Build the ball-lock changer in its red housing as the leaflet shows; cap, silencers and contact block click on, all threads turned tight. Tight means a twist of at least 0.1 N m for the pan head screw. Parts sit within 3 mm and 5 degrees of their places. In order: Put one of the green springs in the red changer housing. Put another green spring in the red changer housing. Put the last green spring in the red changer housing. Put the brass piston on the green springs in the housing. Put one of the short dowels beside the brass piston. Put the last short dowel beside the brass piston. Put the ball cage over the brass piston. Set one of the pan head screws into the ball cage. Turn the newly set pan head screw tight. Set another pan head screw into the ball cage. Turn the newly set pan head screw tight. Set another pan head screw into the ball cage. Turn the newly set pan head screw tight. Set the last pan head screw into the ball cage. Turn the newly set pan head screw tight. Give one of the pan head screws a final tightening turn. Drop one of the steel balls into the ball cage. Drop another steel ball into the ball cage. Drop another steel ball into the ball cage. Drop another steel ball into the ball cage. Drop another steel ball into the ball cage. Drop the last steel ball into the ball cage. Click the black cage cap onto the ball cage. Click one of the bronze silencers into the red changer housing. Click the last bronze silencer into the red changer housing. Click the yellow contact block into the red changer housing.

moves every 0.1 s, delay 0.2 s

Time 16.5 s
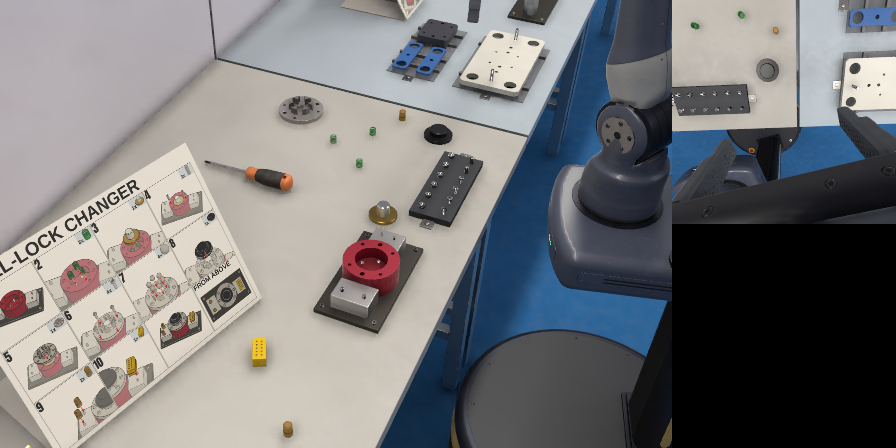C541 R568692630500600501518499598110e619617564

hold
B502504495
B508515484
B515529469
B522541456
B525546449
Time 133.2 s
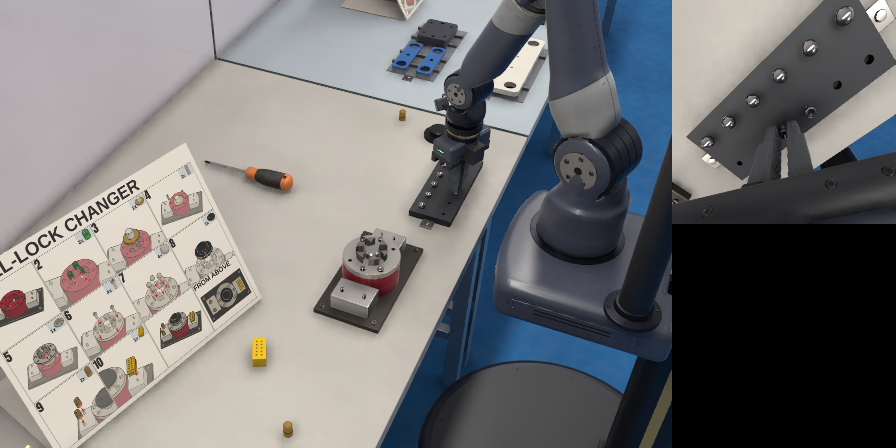C541 R559760571499600501576500565009e581622551

R500486500
R499472498
R491468489
R482473479500499500500
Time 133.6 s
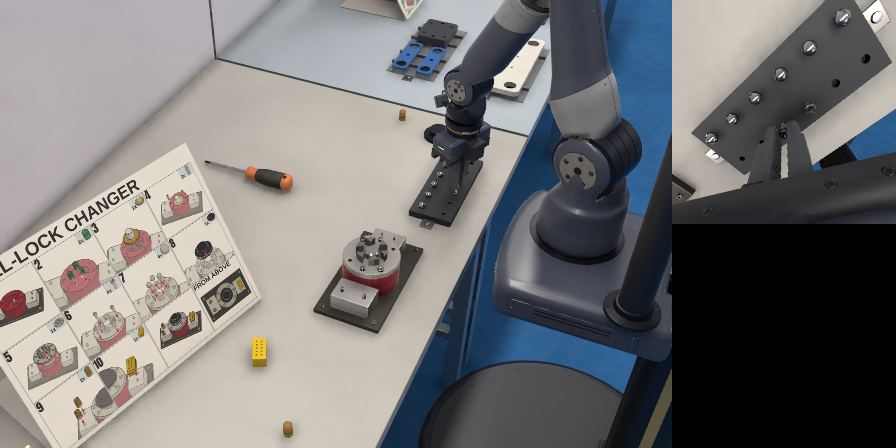C541 R559756571499600501576500564009e583621549

R480482477500492500500
R481490478500485500500
R478493475499482500500
R473494469499482500500
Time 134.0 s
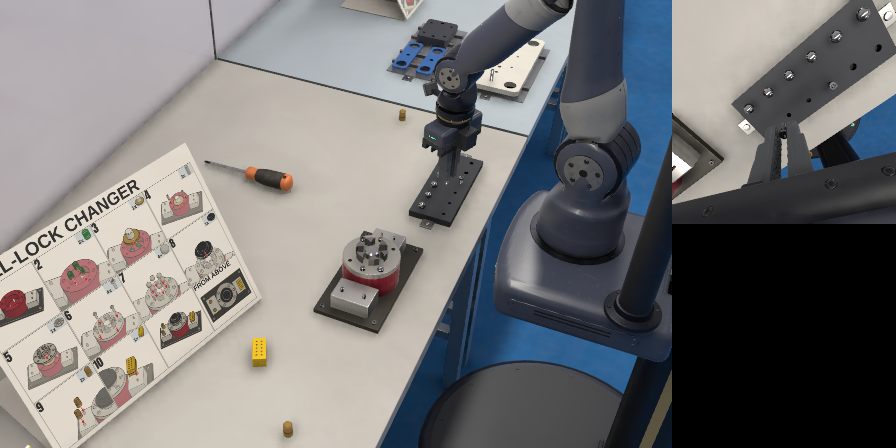C541 R552746563499600501571500570009e591617538

R470494465500482500500
R467493462500482500500
R466492461499482500500
R465493460499482501500
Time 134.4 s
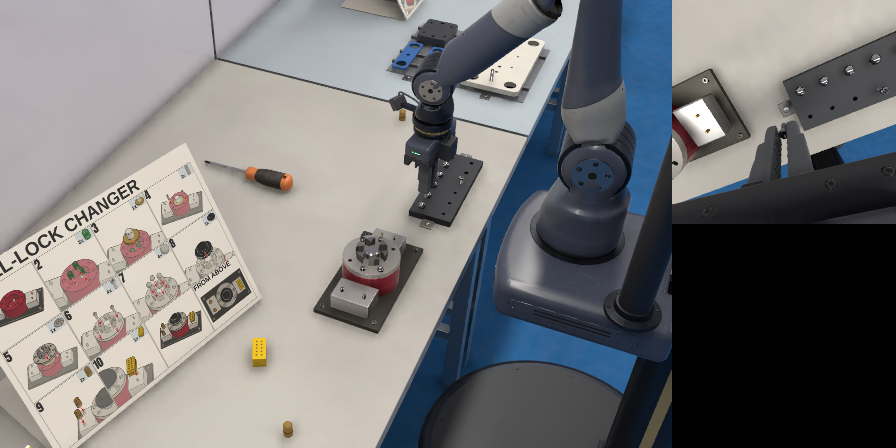C541 R540743549500600502550499587009e589617533

R466493461499482501500
R467493461499482500500
R467494463499482500500
R470495466499482500500
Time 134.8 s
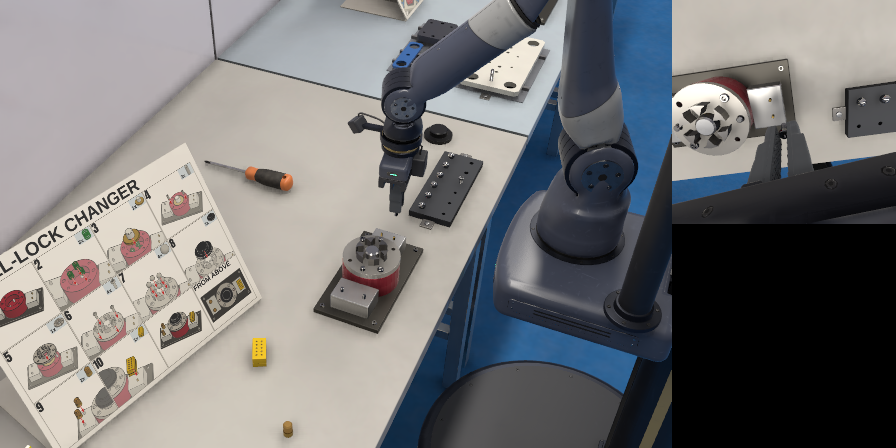C541 R525739532499600501525499597009e583618528

R476496472499482500500
R481498478499483500500
R480504477499489501500
R479510475
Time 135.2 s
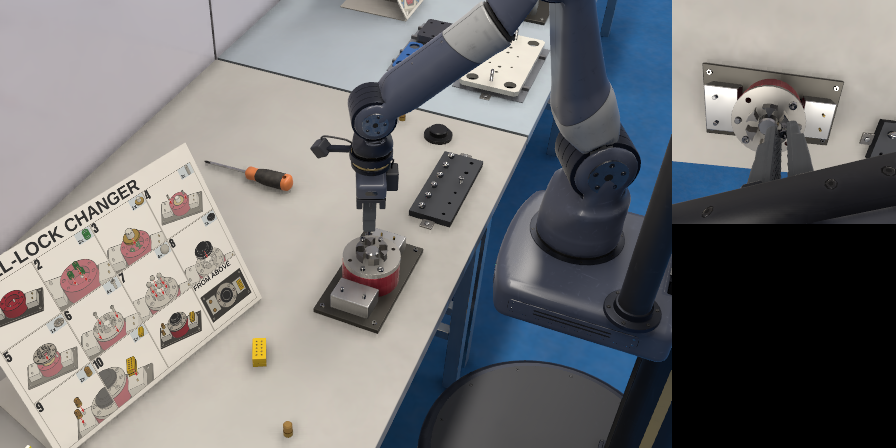C541 R513737518500600501498499600009e575621524

R486514484500499500500
R495515495
R500509501
hold
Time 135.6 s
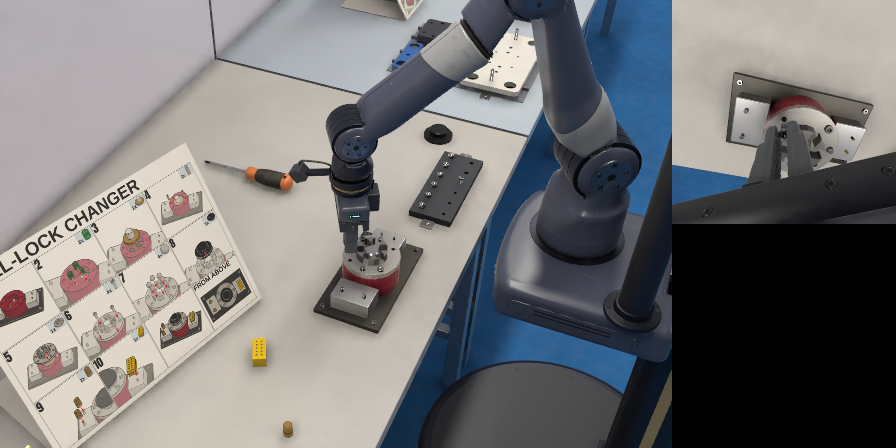C541 R506742510500600501491499600009e566624520

hold
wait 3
R502499501
hold
hold
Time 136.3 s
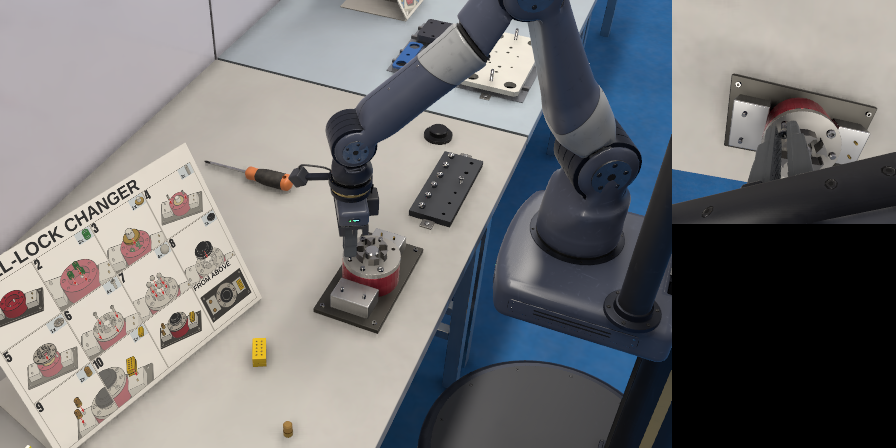C541 R506744510499600500491500600009e565625519

hold
R501500501
R501501501
R501502501
R501504501
R501505500
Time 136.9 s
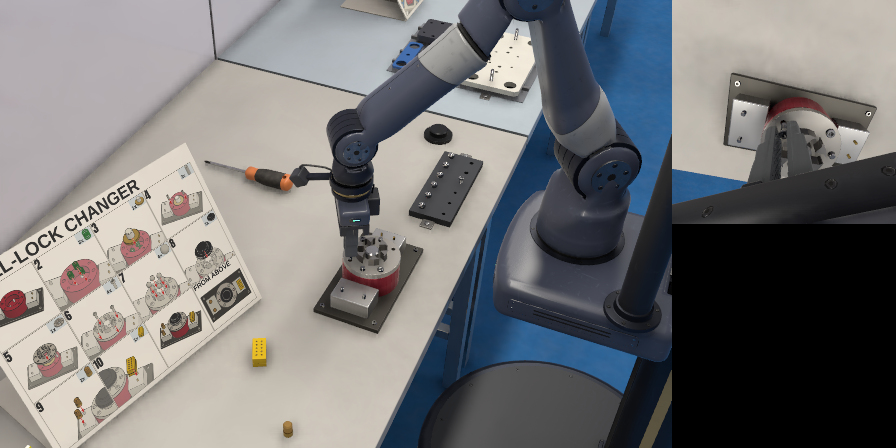C541 R506744510499600500491500600009e565625519

R500505500
R500504500
R501504501
R501504501
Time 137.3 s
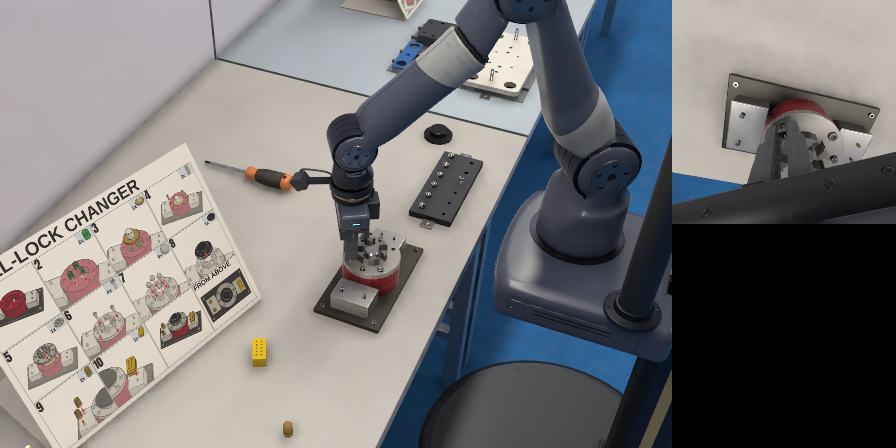C541 R506746510500600500491500600009e563626519

R501505501
hold
R502501501
hold
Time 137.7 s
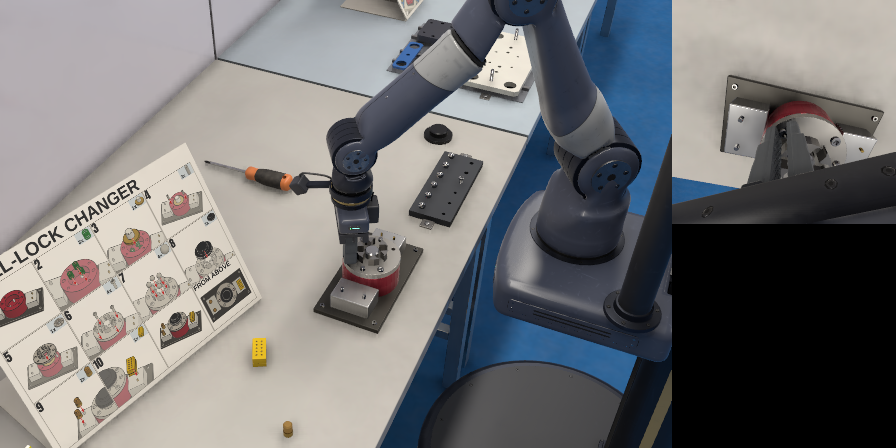C541 R506748510499600500491500600010e562627519

hold
R501499501500500500500
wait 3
R501499501500500500510
R501499501500500500507
hold
hold
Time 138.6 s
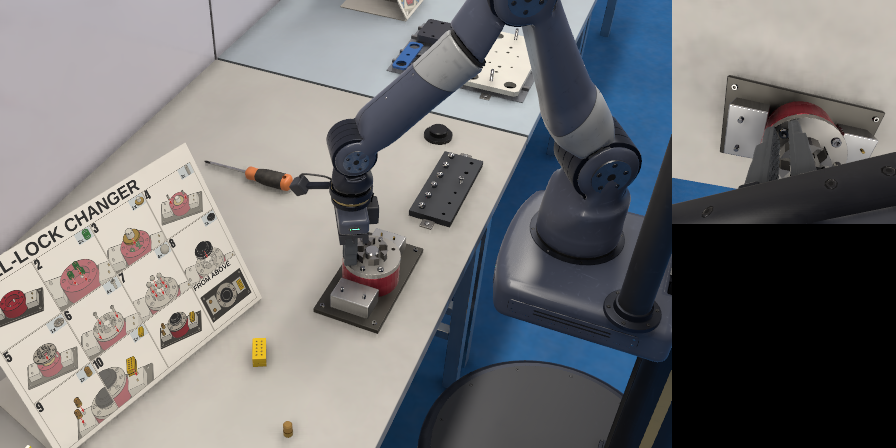C541 R506748510499600500491500600017e562627519

R498500500500503500500
R491501501500509500500
R487501500500514500500
R490501496500517500500
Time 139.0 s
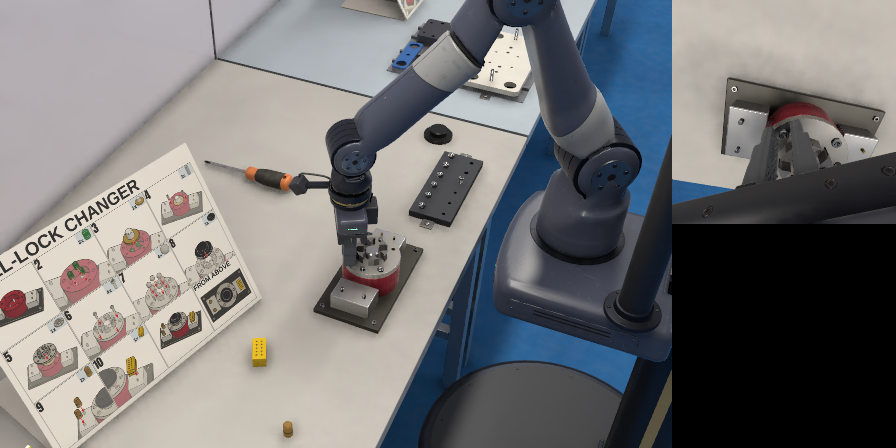C541 R505748510499600500494500600016e562627519

R494501492500518500500
R496500490500519500500
R502499490500518501500
R514499489500517501500
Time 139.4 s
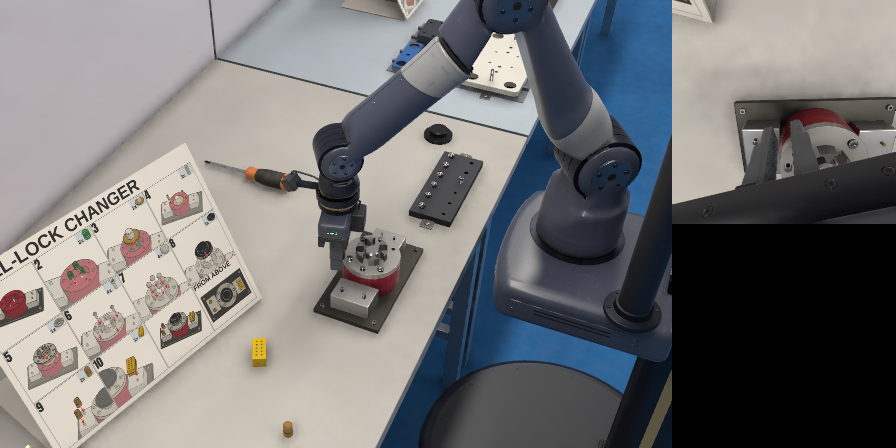C541 R500749508500600500520500598016e558629518

R520499492500514500500
R514499498
R502500504
R491500509
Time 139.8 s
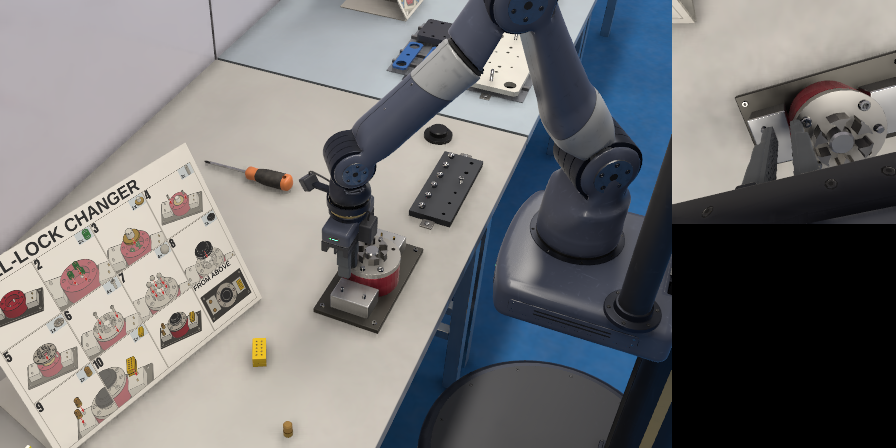C541 R505749503499600501542500591016e561628516

R485500510500500500500
R488500507
R499499500
R511499495
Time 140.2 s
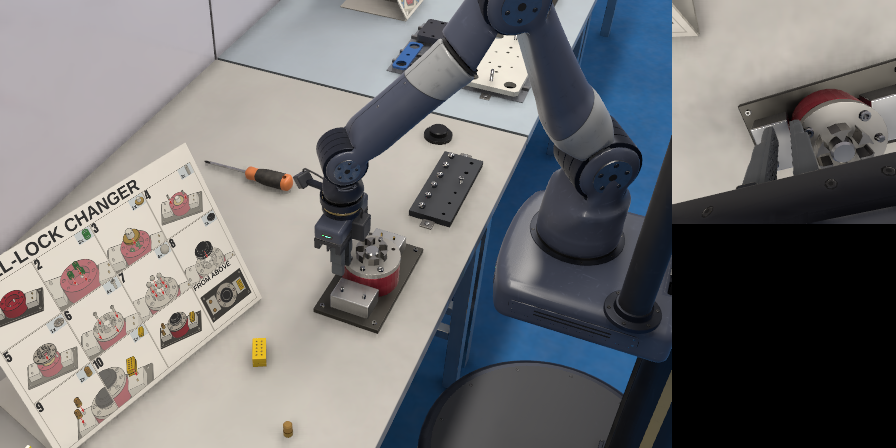C541 R501749505499600500542500591016e559629517

R517500494
R512500498
R502499504
R490499509
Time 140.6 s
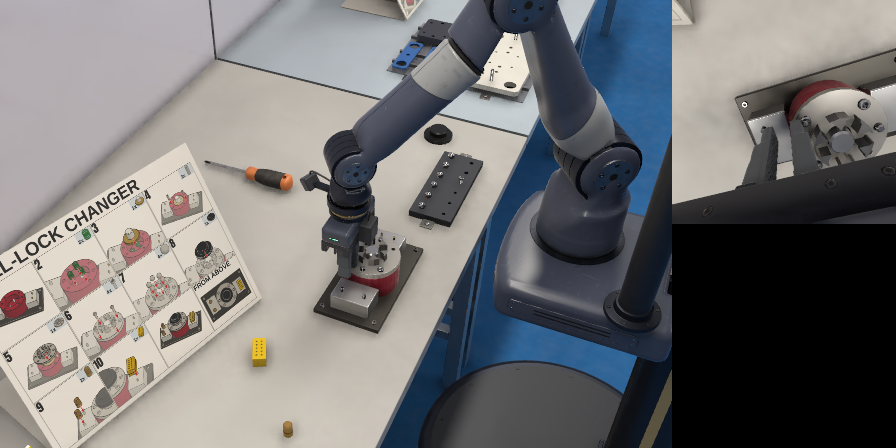C541 R505749503499600500542500591016e561628516

R484499511
R487500507
R499500500
R511500495
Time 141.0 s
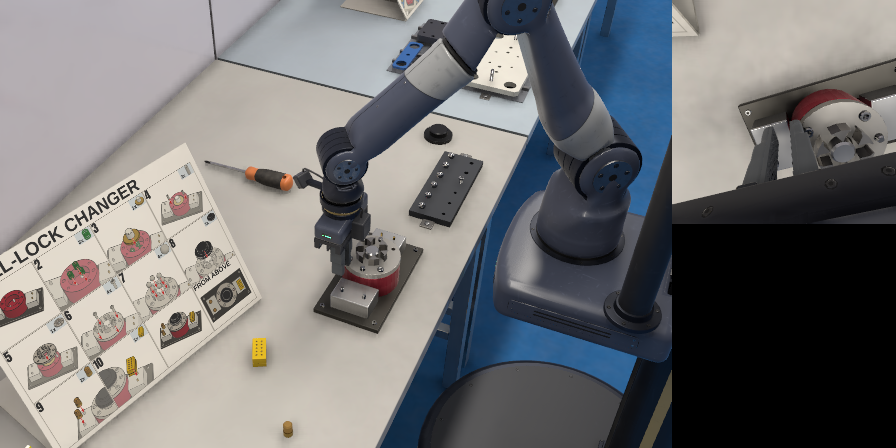C541 R501749505499600500542501591016e559629517

R518499494
R513500498
R502500504
R490500509
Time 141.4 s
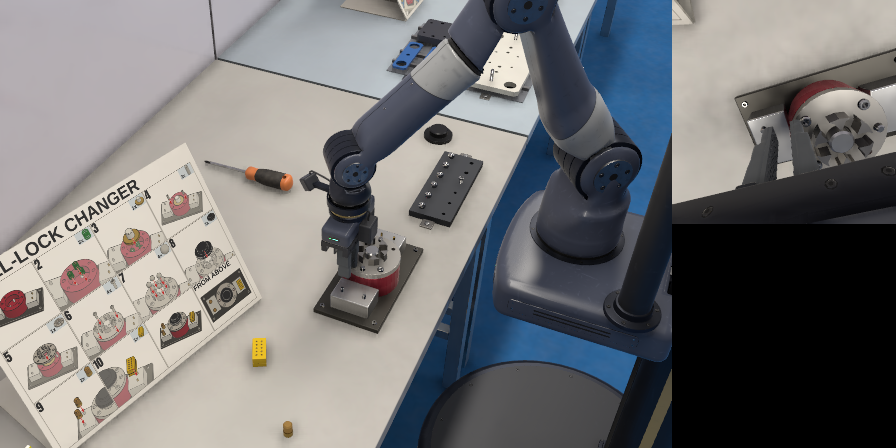C541 R505749503499600500542500591016e561628516

R484500511
R487499507
R497499501
R510499496
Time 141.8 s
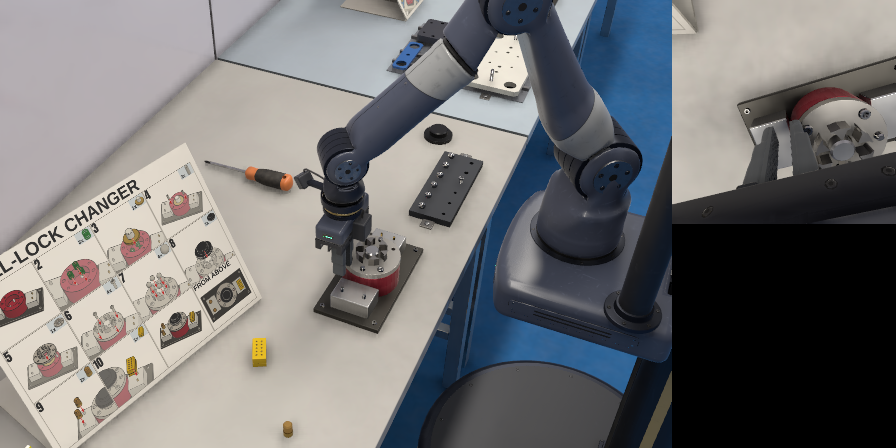C541 R502749505500600500542500591016e559629517

R517500494
R513500498
R502499504
R491500509
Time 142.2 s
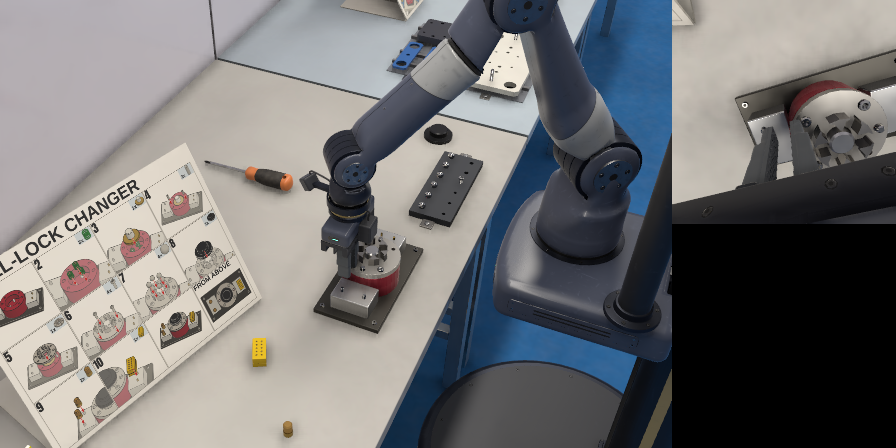C541 R505749504499600500542500591016e561628516

R484500510
R487499507
R497499501
R510499495
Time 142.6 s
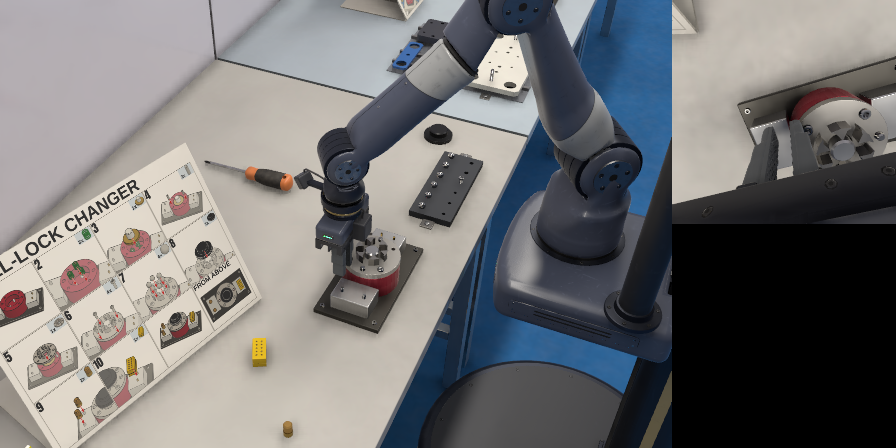C541 R502749505500600500542500591016e559629517

R517500494
R512500498
R502499504
R491499509
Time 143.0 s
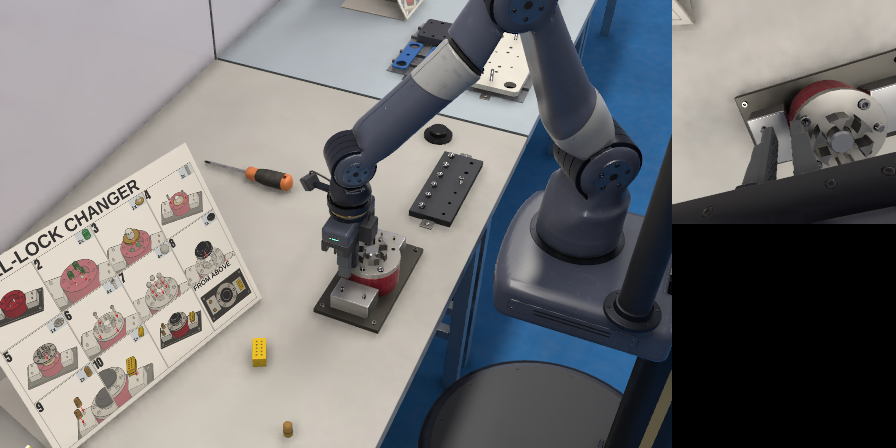C541 R505749503499600500542500591016e561628516

R484499511
R487499507
R497499501
R510499495
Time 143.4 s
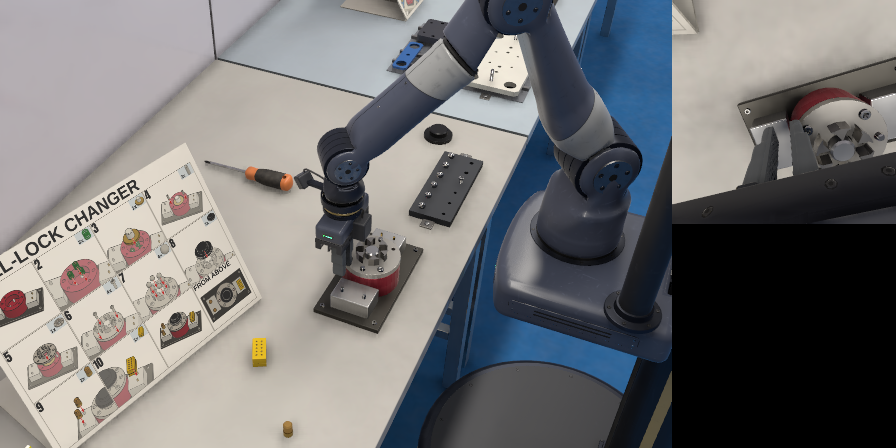C541 R502749505499600500542501591016e559629517

R517500494
R512500498
R502499504
R491499509
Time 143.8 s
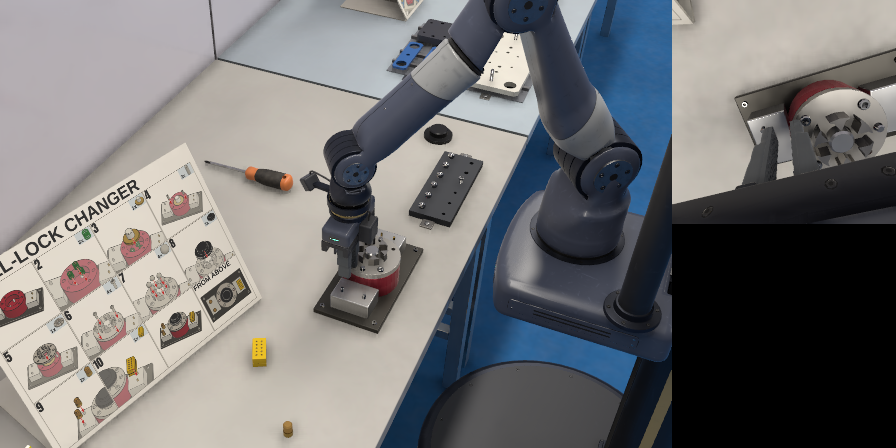C541 R505749503499600500542500591016e561628516

R484499511
R487499507
R497499501
R510499495
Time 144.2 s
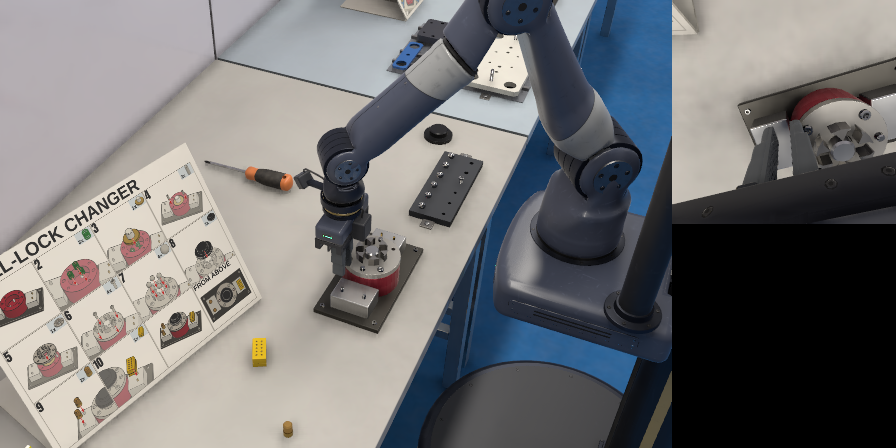C541 R502749505499600500542501591016e559629517

R517500494
R513500498
R502499504
R491500509
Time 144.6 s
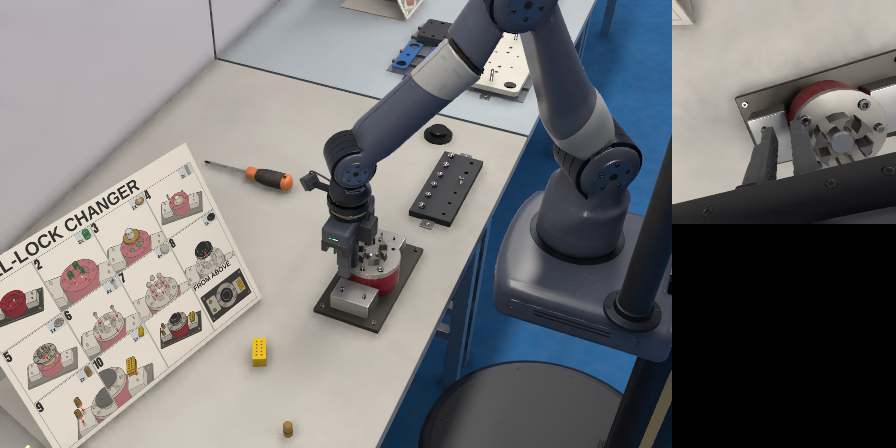C541 R505749503499600500542500591016e561628516

R484500511
R487499507
R496499501
R511499495
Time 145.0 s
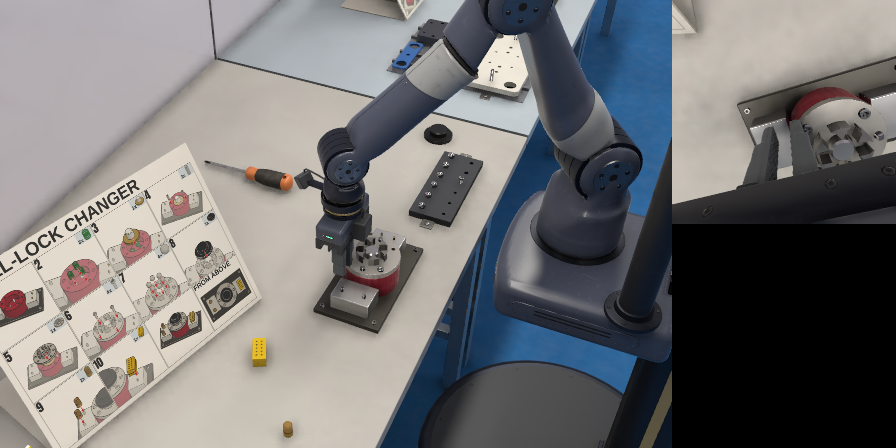C541 R502749505499600500542501591016e559629517

R517500494
R512500498
R502499504
R491499509
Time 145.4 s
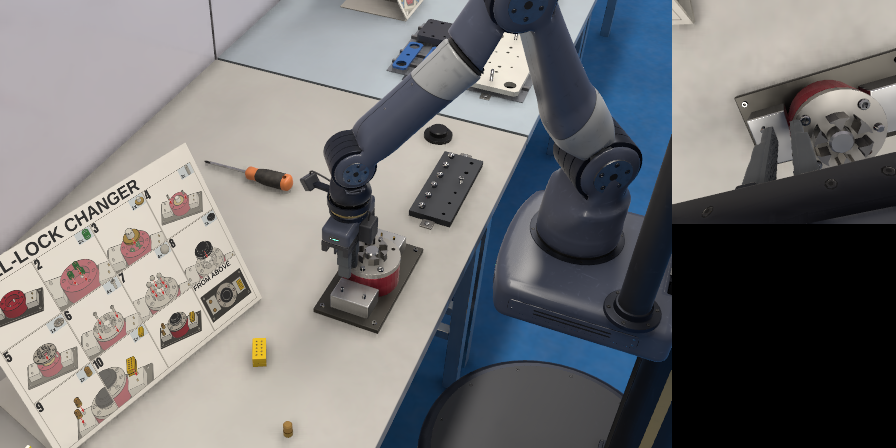C541 R505749503499600500542500591016e561628516

R485499511
R489496507
R499495504501500500484
R509494508
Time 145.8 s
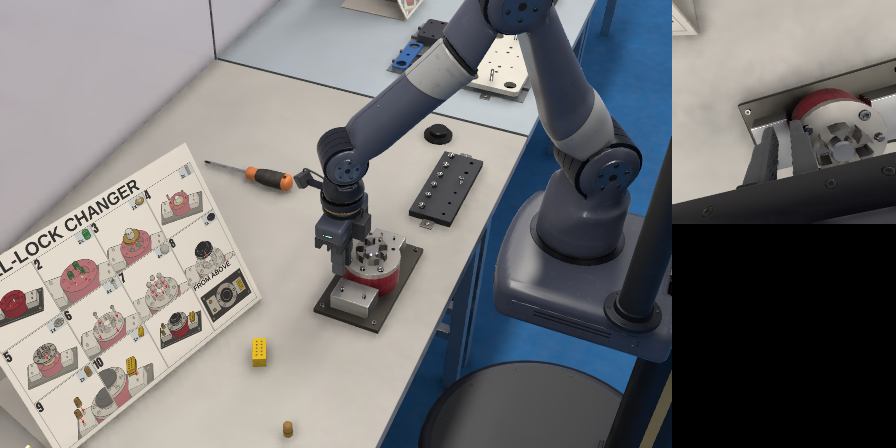C541 R502749505499600500542501591016e559629517

R513496511
R509500510
R504501508
hold
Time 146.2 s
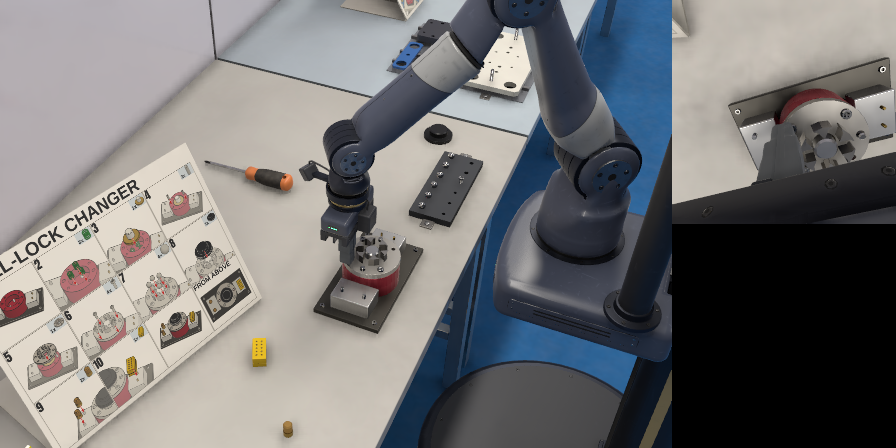C541 R505747508499600500542500591000e562627518

hold
hold
R501501500
R501503501
R501503501
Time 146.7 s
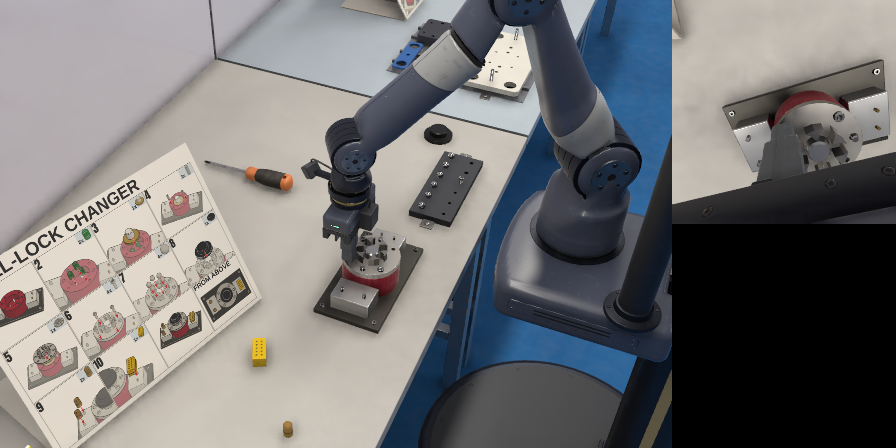C541 R505748510499600501542500591000e562627519

R501505501
R501507501
R501510501
R501514501
R501516501500503500500
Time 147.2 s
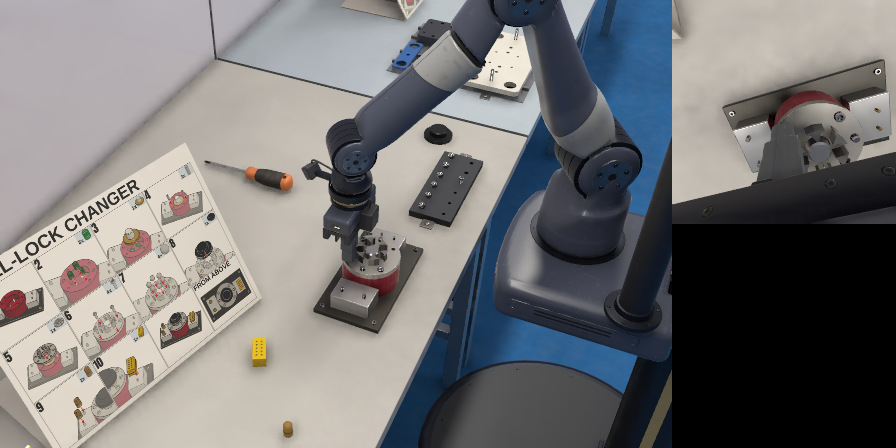C541 R505748510499600500542500591000e562627519

R501517501500520500500
R501517501500537499500
R501517501500545499500
R501517501500547499500
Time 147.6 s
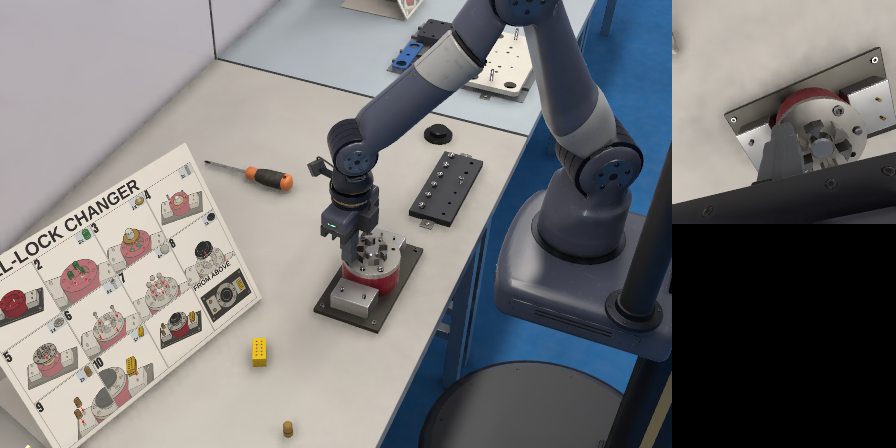C541 R505748510498600500559501581000e561627519

R501517500500547499500
R501517500501544499500
R501517500501528500500
R501517500500511500500
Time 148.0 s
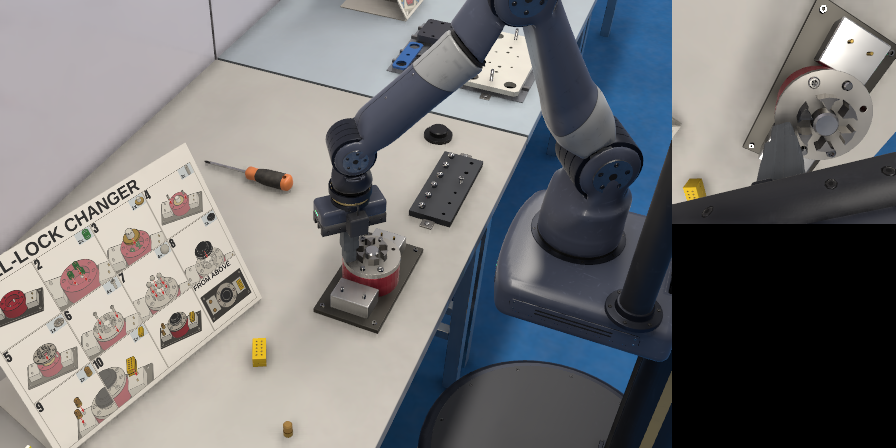C541 R505748510499600500597501526000e561627519

hold
hold
R500508500
R500499500
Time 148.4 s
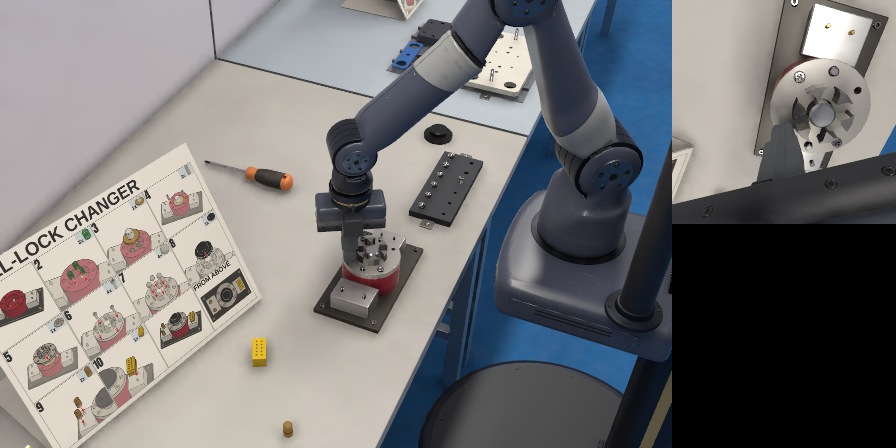C541 R505748510499600501600501509000e561627519

R501487500
R503476502
R511476513
R520482524500499500524
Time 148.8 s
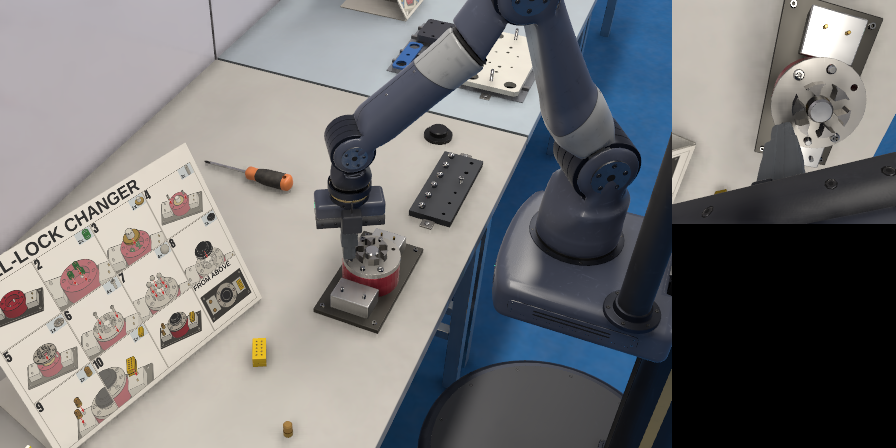C541 R505745510500600501600500509000e563626519

R522491528500493500500
R521499526500486500500
R524504530500484500500
R530506535500484500500
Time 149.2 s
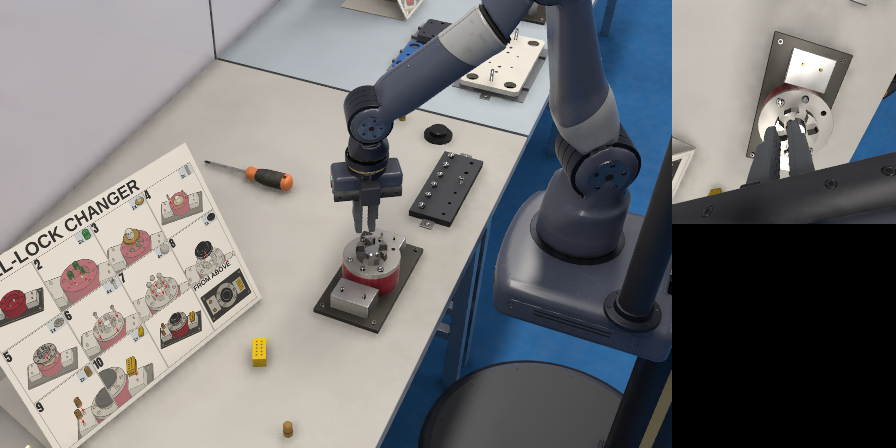C541 R513738519499600501599501516016e573621523

R533507539500485500500
R533508540500486499500
R532508539500486499500
R533508539500486500500
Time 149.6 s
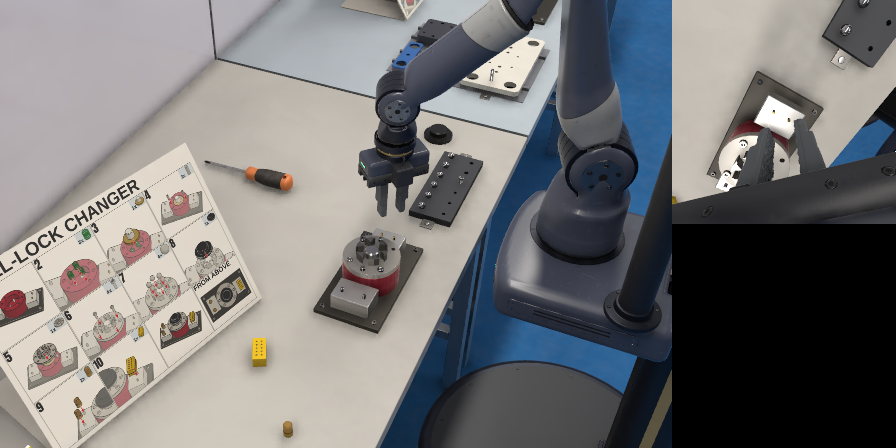C541 R526741535499600500592501539024e580619528

R533509539501486500500
R533509540501486500500
R532508540500486500500
R532508540500485500500
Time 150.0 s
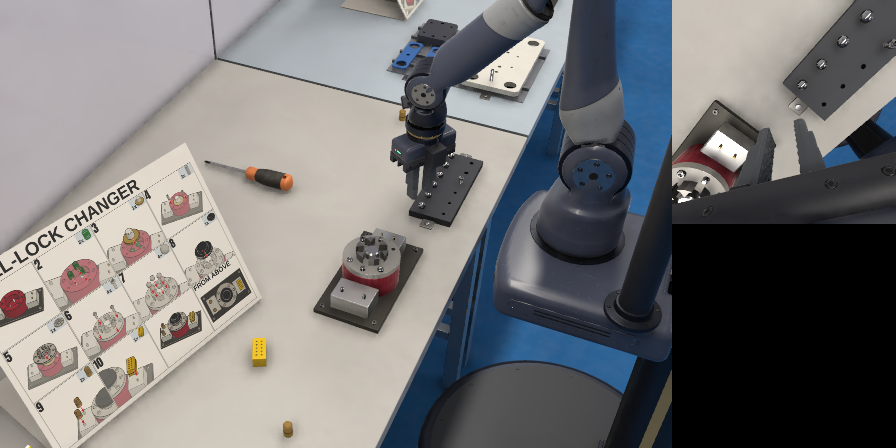C541 R540745552499600500582500558024e585617534

R530508536501484499500
R527508533501484499500
R524509531501487500500
R522511528501491500500
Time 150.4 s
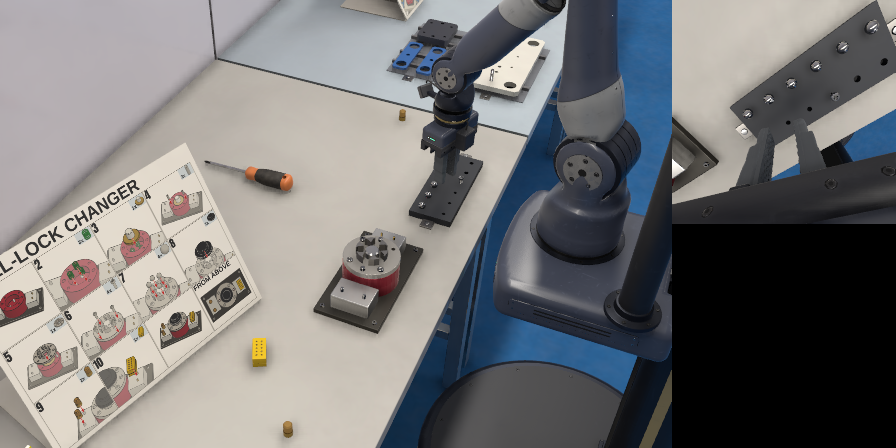C541 R554749568499600500566500575024e588618540

R517514521501495499500
R512515515
R506509508
R501503503
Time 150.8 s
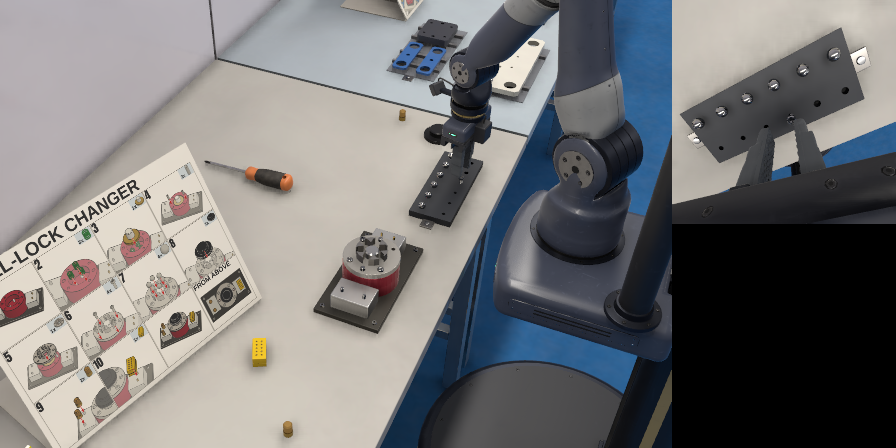C541 R562754578499600500557500582024e588619548

hold
R500500500
hold
hold
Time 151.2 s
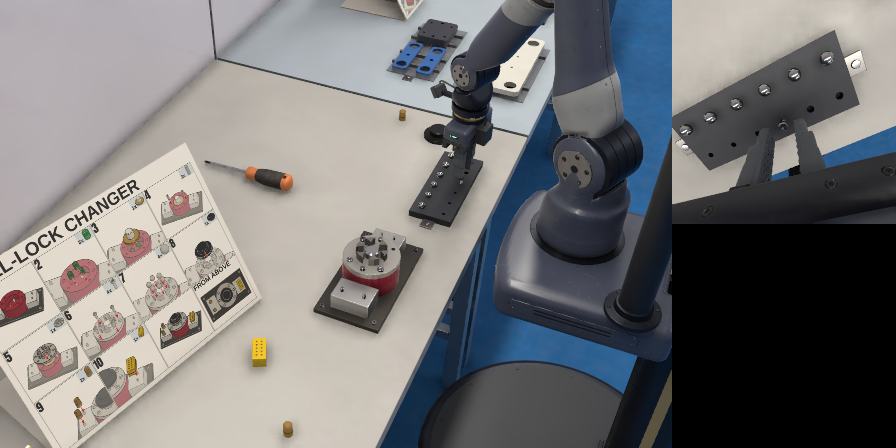C541 R563755580500600501557499582024e586621552

hold
R500500499
hold
R500500500
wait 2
R500508500
R500516500500500500476
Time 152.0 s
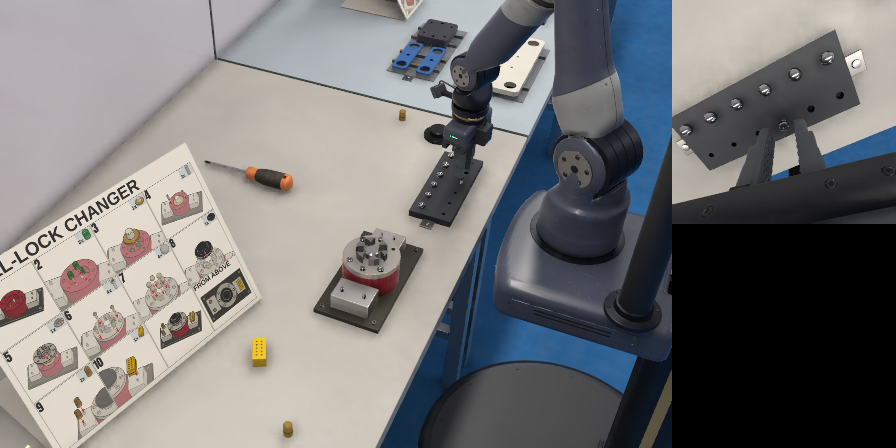C541 R563755579500600501557499582024e586621551

R500512500
hold
hold
hold
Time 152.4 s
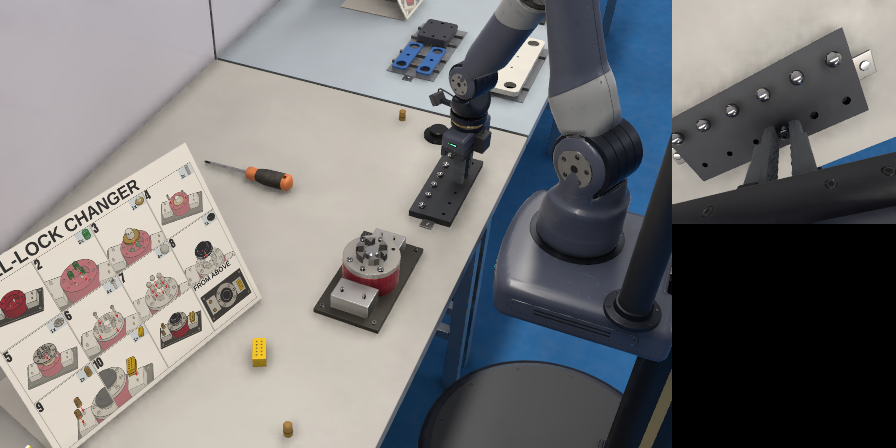C541 R563760580500600501557499582011e583623555

hold
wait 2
R501486500
R499472498
R493468488
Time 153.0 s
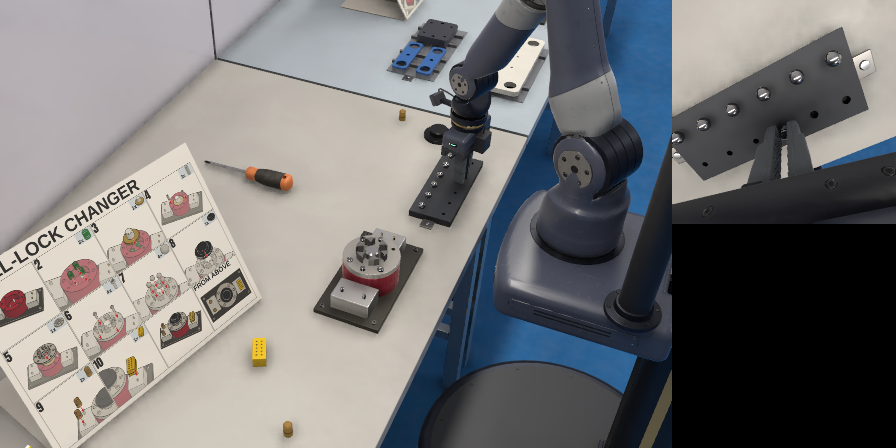C541 R563759579500600501557499582009e583623555

R487473477500499500500
R484481472499493500500
R483488471499487500500
R480492467499484500500
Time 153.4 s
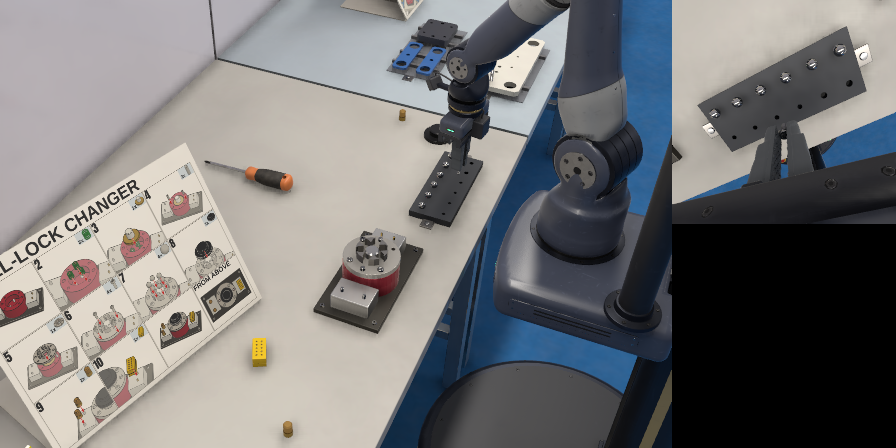C541 R559747573500600502556499583009e591617542

R477493461499484501500
R475493458499485501500
R474493457499486500500
R474492457499486500500
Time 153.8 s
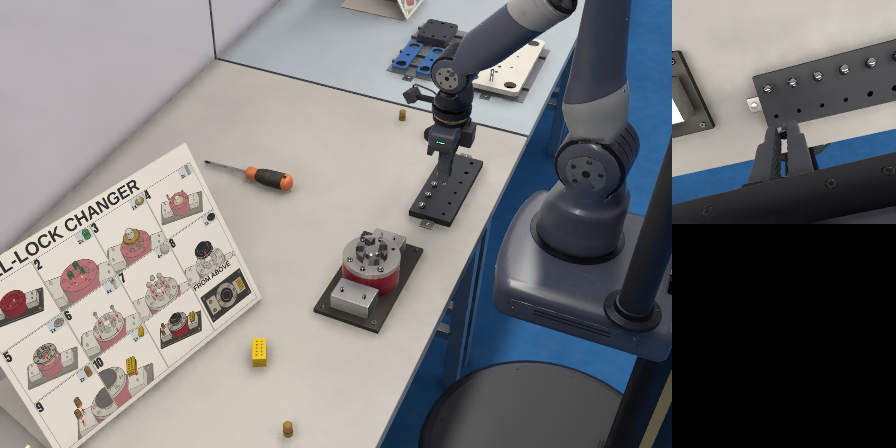C541 R549743557499600501535499594009e593616534

R474492457499486501500
R474493457499486501500
R474493458499485500500
R478495464499484500500
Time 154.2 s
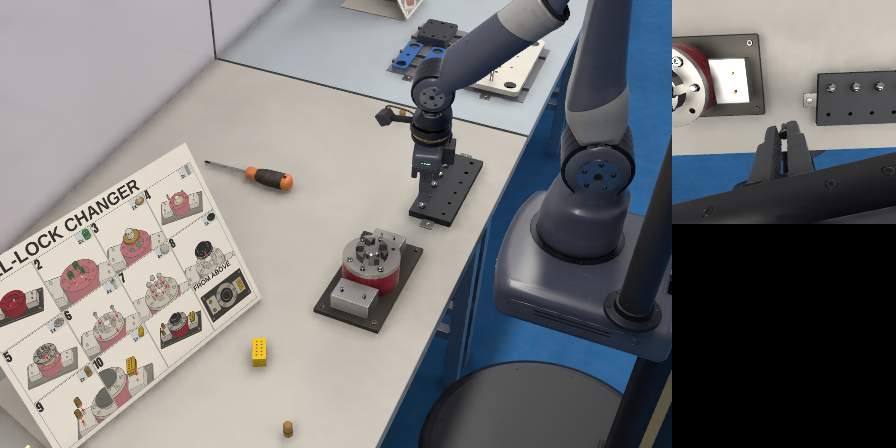C541 R538739538499600501515499599009e592616529

R481498470499484500500
R482504471499489500500
R483510471
R489514482
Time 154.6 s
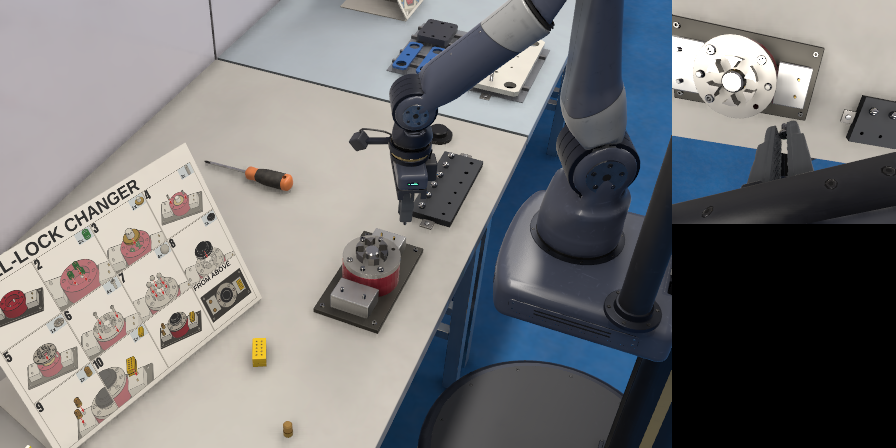C541 R529738523499600501492499600009e587617526

R496515494
R500509500
R501503501
hold
